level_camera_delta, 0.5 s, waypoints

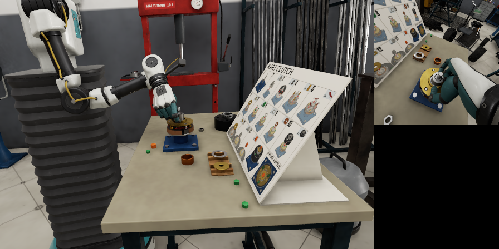R -38 248 763, 37 93 3, 3 2 -100, 25, tips 17 20 107, 16 75 108, 6 46 63, -10 42 56, -22 41 51. Base. Camera 1185, -2 32 95, 100 5 0

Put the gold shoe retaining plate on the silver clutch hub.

R500506500500500500485t500510497i501489497m500500500r500500500l501499501 B500500500
